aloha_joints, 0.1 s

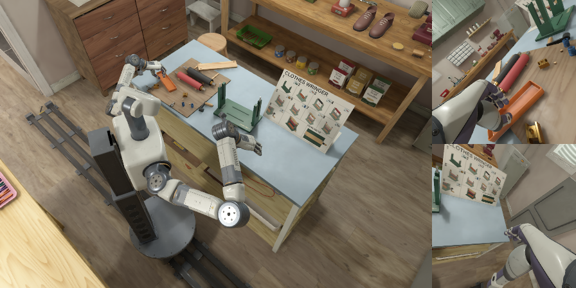R joints 111 53 -76 124 -99 102 -102, 462 -192 1151, 0 0 -100, 99 -17 0, 96, tips 15 -12 123, 21 106 124, 4 106 125, -13 107 122, -28 104 102. L joints -30 43 73 90 85 -79 -48, 288 691 914, 26 1 -97, -97 5 -25, 18, tips 15 -31 124, 21 -63 125, 4 -64 125, -12 -64 122, -28 -66 109. Torso joints 658. Base. Camera 55 -871 2293, 21 54 -81, 93 -37 0
[-0.526, 0.759, 1.272, 1.573, 1.478, -1.383, -0.831, 0.19, 0.015, -0.031, 0.124, 0.021, -0.063, 0.125, 0.004, -0.064, 0.125, -0.012, -0.064, 0.122, -0.028, -0.066, 0.109, 1.935, 0.917, -1.319, 2.173, -1.727, 1.783, -1.780, 1.00, 0.015, -0.012, 0.123, 0.021, 0.106, 0.124, 0.004, 0.106, 0.125, -0.013, 0.107, 0.122, -0.028, 0.104, 0.102, 0.658, 0.000, 0.000, 0.000]

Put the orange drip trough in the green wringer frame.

[-0.524, 0.755, 1.266, 1.571, 1.476, -1.377, -0.835, 0.19, 0.015, -0.030, 0.124, 0.021, -0.063, 0.126, 0.004, -0.064, 0.125, -0.012, -0.065, 0.122, -0.028, -0.066, 0.109, 1.936, 0.916, -1.320, 2.171, -1.728, 1.783, -1.780, 1.00, 0.015, -0.012, 0.123, 0.021, 0.106, 0.124, 0.004, 0.106, 0.125, -0.013, 0.107, 0.122, -0.028, 0.104, 0.102, 0.658, 0.000, 0.000, 0.000]
